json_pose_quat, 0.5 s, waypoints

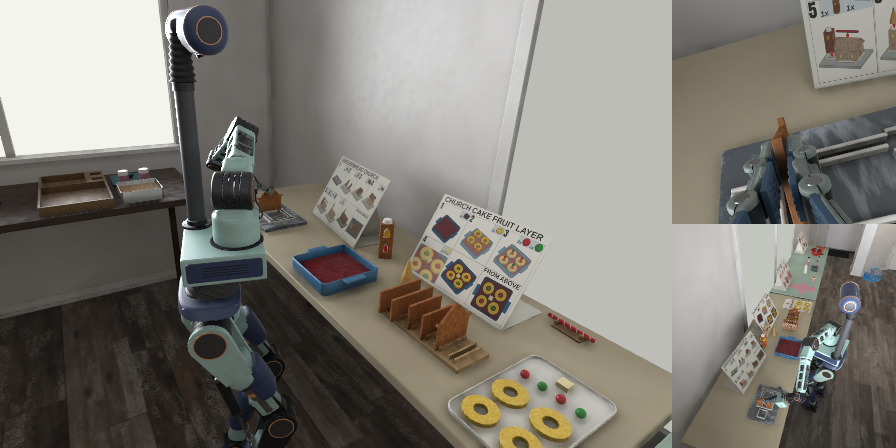R 211 707 124, 78 23 -58, 28 -96 0, 8. Base. Camera -17 -1134 731, 27 88 -38, 96 -27 3
{"arm": {"position": [0.211, 0.707, 0.124], "rotation": [0.065, -0.879, -0.126, -0.455], "gripper": 0.008}, "base": [0.000, 0.000, 0.000]}

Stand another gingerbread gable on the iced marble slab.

{"arm": {"position": [0.210, 0.707, 0.129], "rotation": [0.066, -0.878, -0.123, -0.458], "gripper": 0.024}}
